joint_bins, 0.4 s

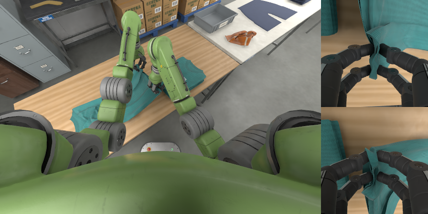R joints -28 -12 93 36 110 165 8, 445 16 988, -5 7 -100, -60 80 8, 3, tips 18 -10 144, 18 9 144, -18 9 144, -18 -10 144. L joints -7 26 64 21 58 -150 14, 607 142 988, -4 6 -100, -60 80 8, 2, tips 18 11 144, 18 -7 143, -18 -8 143, -18 9 144. Torso joints 697. Base. Head 0 66. Camera 94 -4 1520, 40 0 -91, 0 -100 0

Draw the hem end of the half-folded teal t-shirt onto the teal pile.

126 132 125 126 128 128 130 0 128 128 128 128 128 128 128 128 128 128 128 128 130 129 126 129 128 129 126 0 128 128 128 128 128 128 128 128 128 128 128 128 128 120 91 118 128 128
